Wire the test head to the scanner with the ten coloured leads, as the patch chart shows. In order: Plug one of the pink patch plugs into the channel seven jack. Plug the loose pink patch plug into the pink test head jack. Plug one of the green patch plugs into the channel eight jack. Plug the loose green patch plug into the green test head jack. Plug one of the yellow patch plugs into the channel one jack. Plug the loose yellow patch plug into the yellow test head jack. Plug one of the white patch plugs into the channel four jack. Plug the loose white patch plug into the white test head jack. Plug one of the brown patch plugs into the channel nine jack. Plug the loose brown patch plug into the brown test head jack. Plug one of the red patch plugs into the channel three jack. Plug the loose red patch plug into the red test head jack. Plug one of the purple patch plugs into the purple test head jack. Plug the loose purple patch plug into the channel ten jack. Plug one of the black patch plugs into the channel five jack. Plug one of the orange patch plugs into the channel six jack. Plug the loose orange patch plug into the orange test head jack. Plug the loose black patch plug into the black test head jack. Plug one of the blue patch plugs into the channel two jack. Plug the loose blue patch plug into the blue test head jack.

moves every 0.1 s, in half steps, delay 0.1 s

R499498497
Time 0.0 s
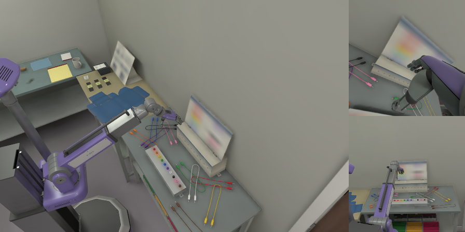C545 R486774509500600500595500532093t515490622i521603619m504605623r487605619l472601598e439733487

Rm500499500
Ri498500500m500485501r500493502l500498501
Ri496500500m500461494r500464501l501481507
Ri495500500m501442477r501442485l504457503
Rm502449466r503439464l509440482
Rm502470470r504461462l509452467
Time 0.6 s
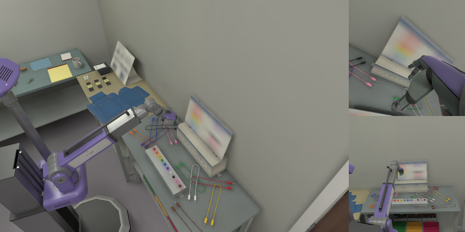C545 R486774509500600500595500532074t515490622i517603619m505556611r487558615l474571605e439733487

Rr503484472l507474470
Rm501497493l503492483
Rm500499498l502498495
R498494499r500499498l501500498
R498482499r500499498e500484500
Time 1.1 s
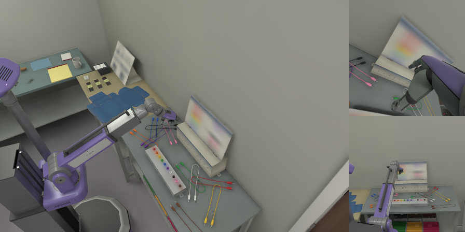C545 R486774509500600500595500532065t515490622i516603619m506537587r491532580l482532572e439733487

R499466497e500468500
R499452497e500454500
R499446497r500500499e500448500
R499444497e500446500
R498450496e500452500
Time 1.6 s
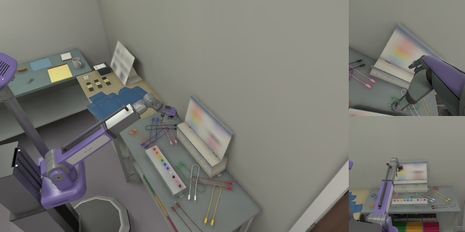C545 R486764509500600500595500532065t515490622i516603619m506536587r491531579l482533571e440724487

R498452496e498454499
R499458497e500460500
R499464497e501464503
R498462499e500462500
R498456499e500458500
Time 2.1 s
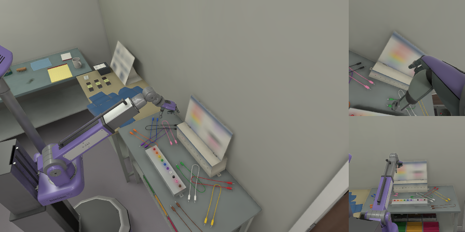C545 R486753509500600500595500532065t515490622i516603619m506536587r491531579l482533571e440713487

R499460497e501462498
R499474497e500474500
hold
hold
hold
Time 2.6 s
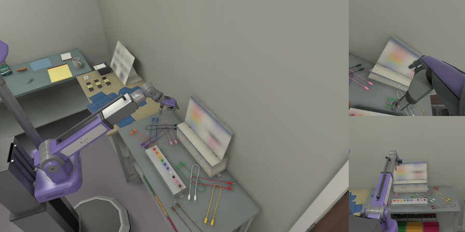C545 R486747509500600500595500532065t515490622i516603619m506536587r491531579l482533571e440706487

hold
hold
hold
B501506500
B502518500
B503534500
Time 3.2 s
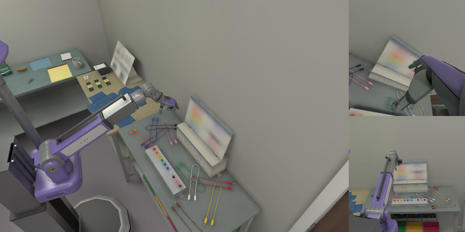C545 R486747509500600500595500532065t515490622i516603619m506536587r491531579l482533571e439706487

B504547500
B505557500
B506561500
B506561500
B506556500
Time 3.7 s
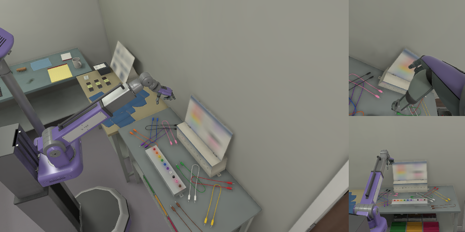C545 R480747533500600500595500532065t515490622i516603619m506536587r491531579l482533571e434706511

B505548500
B504535500
B502520500
hold
hold
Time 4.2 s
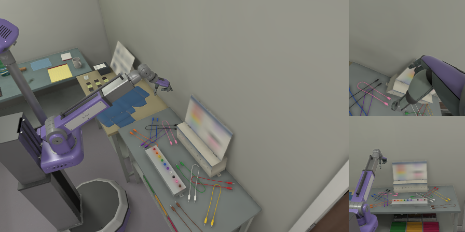C545 R475747555500600499595500532065t515490622i516603619m506536587r491531579l482533571e429706532

hold
hold
hold
hold
hold
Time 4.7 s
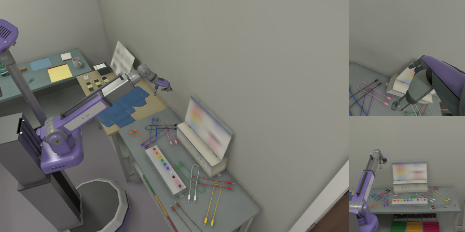C545 R475747554500600500595500532065t515490622i516603619m506536587r491531579l482533571e429706532

R499508495505500499500t500502500i500499500
R500520493511500497500t500505500i499496501
R501540487525502493500t500509500i499493502
R501554482538504490500t500510500i499491503
R500566477555510488500t500511500
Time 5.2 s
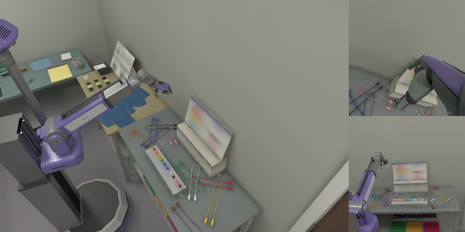C545 R476751554502600508595496532058t515495622i515599620m506536587r491531579l482533571e428711528

R501570475566516485500t500511500i500493502
R502570476571522486500t500511500i500492501
R503566479570526487500t500509500i500490501
R507560483568532491500t500507500i500490501
R510556487566534494500t500505500i500491501
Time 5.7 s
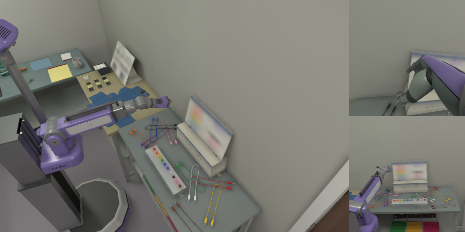C545 R477769550520577561596472505033t515512622i515585622m506536587r491531579l482533571e418740510

R510558490564538498500t500504500i500490500
R507556488560540500500t500504500i500489500
R503542490544534500500t500505500i500493500
R500524493525522501500t500507500i500494500
R499514497516516500500t500507500i500495500
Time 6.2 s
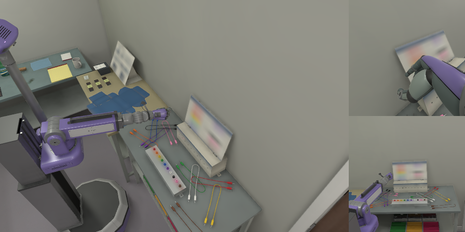C545 R480780549543542580590478463019t515519622i515571623m506536587r491531579l482533571e410765509

R500514496515514502500t500504500
R499512497515512502500t500504500
R499512497513512501500t500502499i500497499
R500514496513514501500t500510497i501490498m500499497r500499497l501499498
R500516496515514502500t500503500i500501500m500500499r500500499l501500500
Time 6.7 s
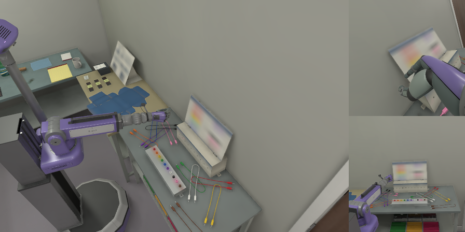C545 R480783549552532579586484451009t515526622i515565622m506536587r491531578l482533571e407770512

R498526496525526505500t501506499i501497500r500500499
R496542495539544509500t502515495i502486496m500499497r500499497l501500498
R492556491548558514500t503525489i504473491m500498496r500499496l501499496
R489556491547564515500t499494502i499508501m500501502r500500501l500500501
R487554490545568519500
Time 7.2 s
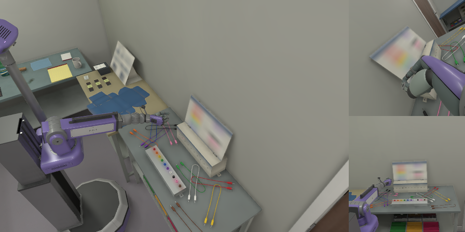C545 R480792547575514565564508424000t517542618i519551620m506535583r492530575l482532567e403779522

R486554492540568523500i497514503l500501502
R490552494537570528500i498506501m500500501l500501502
R495548497532570532500
R500546500530570536500t500499500
R504544500526568538500
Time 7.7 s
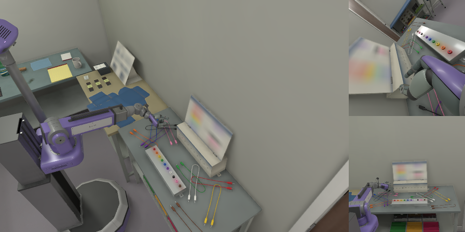C545 R478804544596517522514541410007t515529622i515567623m506536587r492531579l482532570e406782545

R509544501524568542500
R510542499522566545500
R512542495518564549500
R515544495516560553500
R516548493512558555500
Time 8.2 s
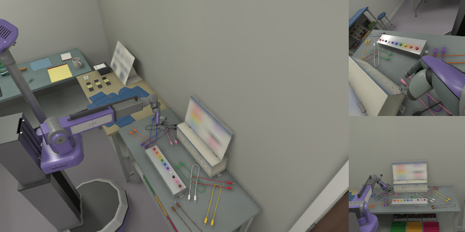C545 R479819542578555472442548434008t515529622i515567623m506536587r492531579l482533571e431777562

R517552491510554559500
R517554487507544552500
R517554480505534542500
R513546478503522527500
R507534481
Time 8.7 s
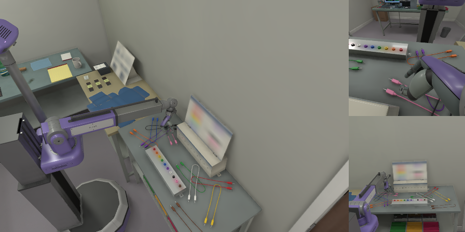C545 R481832539536581455409520464008t515529622i515567623m506536587r492531579l482533571e465784563

R503518488501502503500
R500506493
hold
hold
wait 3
R498496496
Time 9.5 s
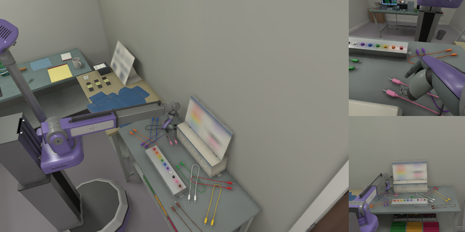C545 R482838537530583454407515468008t515529622i515567623m506536587r492531579l482533571e470789560

hold
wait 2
R499500495
R500502488502500501500
R503508479504500500500
R504514472504500500500
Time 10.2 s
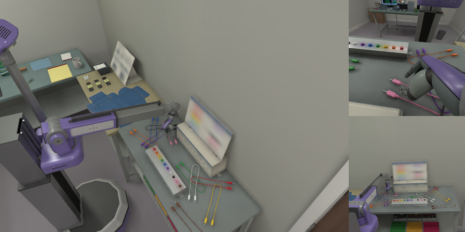C545 R482838536530583454407516468008t515529622i515567623m506536587r492531579l482533571e470789559

R503520471504500500500
R502522476503500502500
R502518485
R500512493
hold
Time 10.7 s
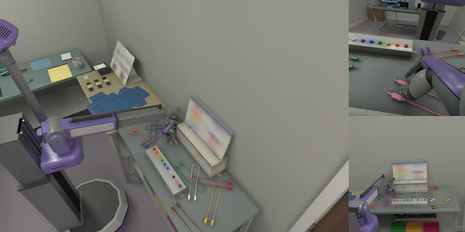C545 R483843531529585456406515468008t515529622i515567623m506536587r492531579l482533571e471792554

hold
R498498499
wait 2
R499500497
R499506497501500498500
R499508497
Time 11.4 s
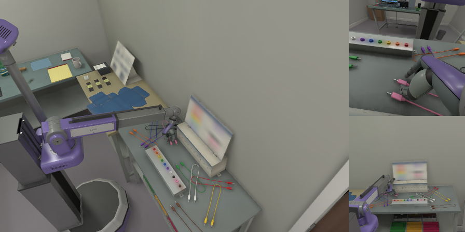C545 R483844530529585457406515468008t515529622i515567623m506536587r492531579l482533571e471793553

R499506497
R498504499
R498504499
hold
R499500497
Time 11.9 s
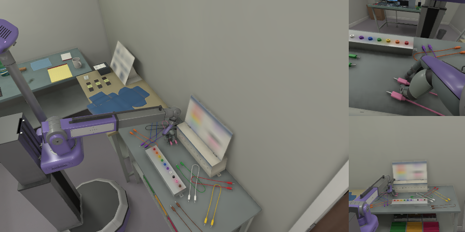C545 R483846530529585457407516468007t515529622i515567623m506536587r492531579l482533571e471795553

hold
hold
R499498497
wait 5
Rt500503500i501496499
R498496499t500505500i501495499
Ri500497500
Rt500504500i499502500
R499500497t500504500i500502500
Rt500504500i500498500
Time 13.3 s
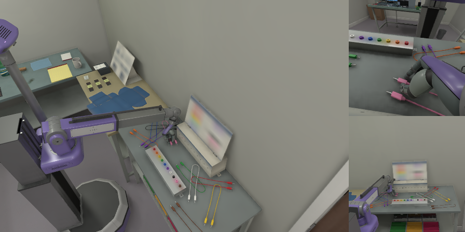C545 R483846530529585457407516468001t515534622i516563622m506536587r492531579l482533571e471795553

Rt500504500i500498500
Rt500498500i500501500
Ri500499500
Ri501496499
hold
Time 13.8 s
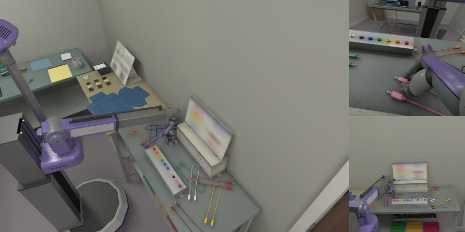C545 R483846530529585457407516468000t515535622i516563622m506536587r492531579l482533571e471795553

R497496498
Ri499504501
Ri499505501
Ri499503501
Ri500498500
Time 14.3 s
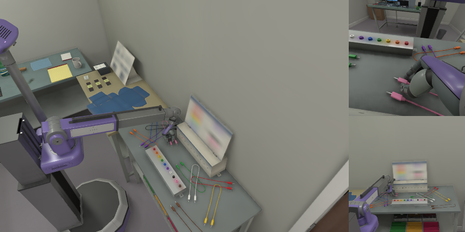C545 R482846530529585457407516468001t515534622i516563622m506536587r492531579l482533571e471795553

Ri501496499
Ri501495499
hold
Ri499504501
Ri499504501
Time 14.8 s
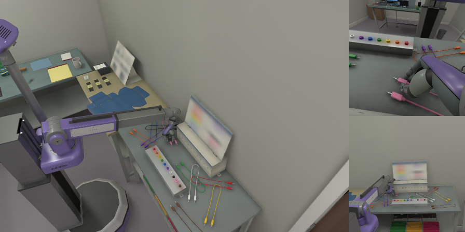C545 R483846530529585457407516468000t515534622i516559622m506536587r492531579l482533571e471795553

hold
Ri500497500
Ri501496499
Ri501495499
hold
Ri499504501
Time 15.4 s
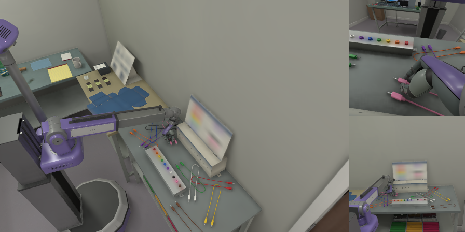C545 R483846530529585457407516468000t515534622i516559622m506536587r492531579l482533571e471795553

Ri499507501
Rt501511497i500497499m500500499r500500498l501500499
Rt502521492i502483495m500498496r500499496l501499496
Rt500499500i500503500m500500499r500500499l501500500
Rt500504499i500498500l500500501
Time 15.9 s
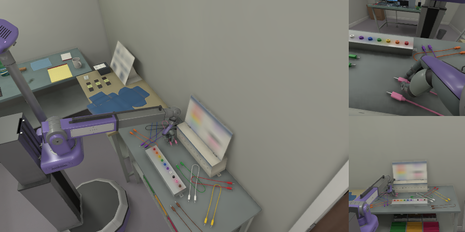C545 R483846530529585457407516468000t515539621i516561622m506536586r492531577l482532569e471795553

Rt502514494i502487496m500499497r500500497l501500499
Rt503524488i504475491m500498496r500499496l501499496
Rt504528484i506470487m500498496r500499496
R499496497t505532480i505467484m500498496r500499496l501499496
R499498497i502474487m501499496r500499496l501500496
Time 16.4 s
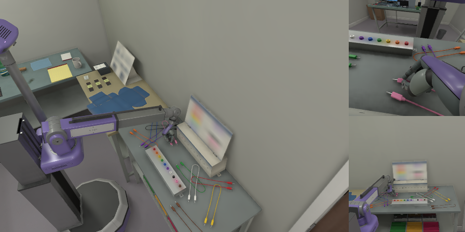C545 R483846530530585457407516468000t516542620i520554621m506535582r492530574l483531566e471794553

Rt506528483i504476488m501499496r500499496l501500496
Rt506529482m501499496r500499496l501500496
Rt505522487i502488494m500499496r500499496
Rt505517491i501493497m500499496r500500496
Rt504512495i500499500m500499496l500500501
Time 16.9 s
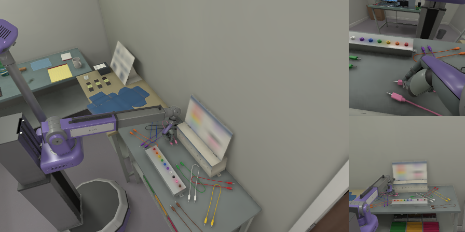C545 R482844530530585457407516468000t513543619i518548618m507535579r492529569l484531560e471794553

R501498498t504506498i499503501m500498498r500501499l500500502
R501500498t502499501i498508502m500499500r500501501l500500504
Rt502500501i499505501m500499503r499501503l500501505
Rt503509500i501496499m500500503l500501505
Rt502512498i501493498r499500502
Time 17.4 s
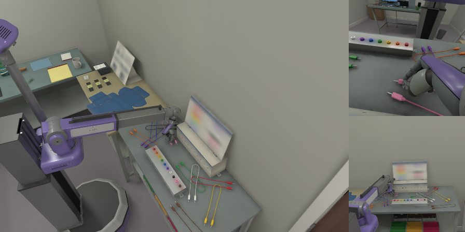C545 R483844530529585457407516468000t514543619i517554620m506534577r492530569l483531561e471793553

R498498499t502513497i501492497
Rr500500499
Rt501509497i501495498r500500499
Ri501496499m500499501
Rr501500500l500500502
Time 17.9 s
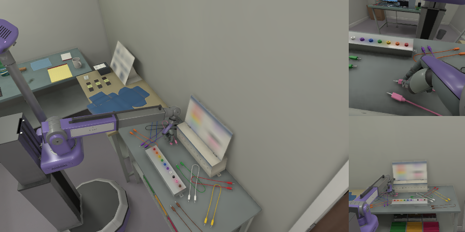C545 R482844530529585457407516468000t515544622i517554620m506535579r491530572l483531564e471793553

R499502497t500505498i500498500m500500501r500500501
R501506498t500495500i499505501m500500502r500501503l500501502
R501506498t500486500i498511502m500501503l500501502
R500506500t500485500i498512502r500501503l500501502
Rt499486500i498511501m500501506l500501502
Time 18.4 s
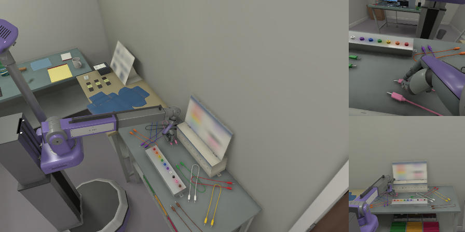C545 R483845530529585457407516468000t516539622i517558622m506536581r492531575l482532566e471794553

Rt500494500r500500502l500500504
Rt500499500i500501500
Ri500499500l500500501
Rl500500501
R499496497i500498500
R498492499i500499500
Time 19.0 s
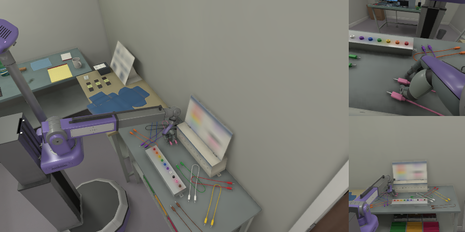C545 R483846530529585457407516468009t515528622i515568623m506537587r492531578l482532570e471794553

R498488499
R497482505
R495478513
R494476522
R495476525
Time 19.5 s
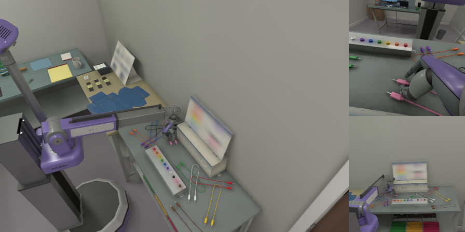C545 R482843531529585457407516468009t515528622i515567623m506537587r492531578l482532570e471792555

R495480520
R495488513
R496494507
hold
hold
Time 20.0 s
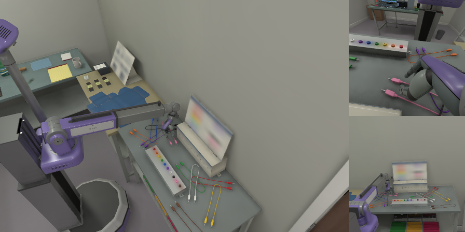C545 R481839537529585457407516468009t515528622i515567623m506537587r492531578l482532570e470789559

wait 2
R498496496
R496496495499496502500
R497496494498494503500
R495496493497490505500
R494496494499488506500
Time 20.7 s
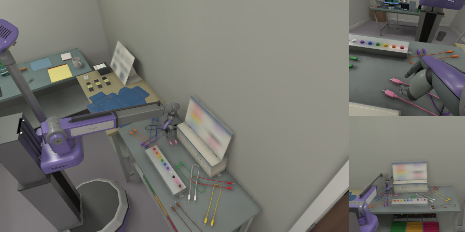C545 R481839536529585457407514465009t515528622i515567623m506537587r492531578l482532570e469789559

R494494494499490506500
R494496494498492503500
R496496495
hold
R499496497500498500500
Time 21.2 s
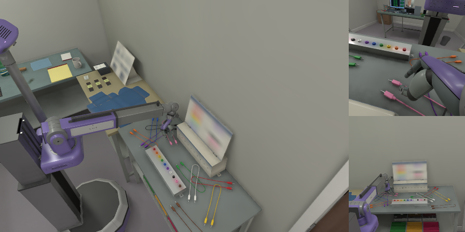C545 R480838535529586458410511459009t515528622i515567623m506537587r492531578l482532570e467789559

hold
R499498497500500500500
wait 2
R500500493
R502502489
R505508480
